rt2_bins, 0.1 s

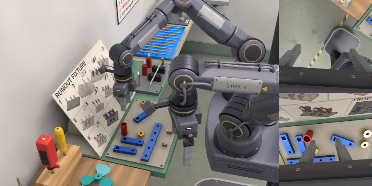R 493 55 917, -1 -1 -100, -3 -100 1, 44. L 210 415 1110, 0 0 -100, 42 -91 0, 110. Base. Camera 102 1078 1775, 25 -76 -59, -96 -28 -4

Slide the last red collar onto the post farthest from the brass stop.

0 128 139 125 128 128 128 154 128 128 128 128 128 128 0 128 128 128
